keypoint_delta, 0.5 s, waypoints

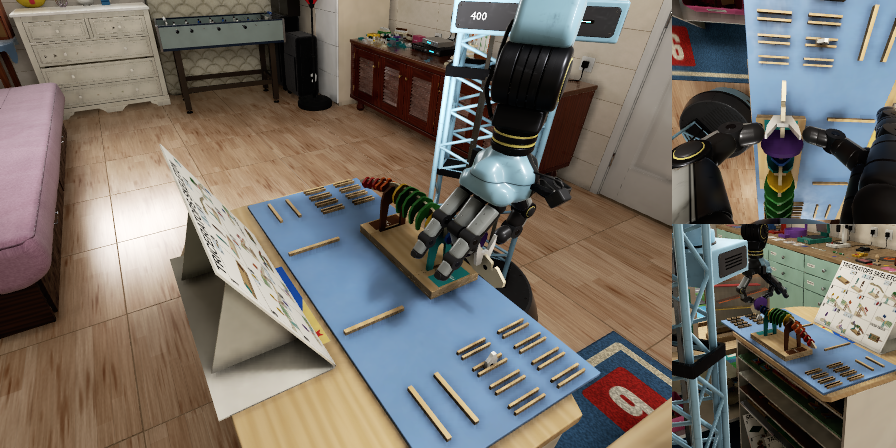R 249 414 550, -2 100 -1, -88 -2 -47, 46, tips 0 -36 159, 30 118 162, 0 33 161, -30 117 163. Base. Camera 1348, 0 56 83, 100 1 0

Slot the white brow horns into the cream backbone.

R497487451488500494516501509t500507499i500502498m500490497r500503498
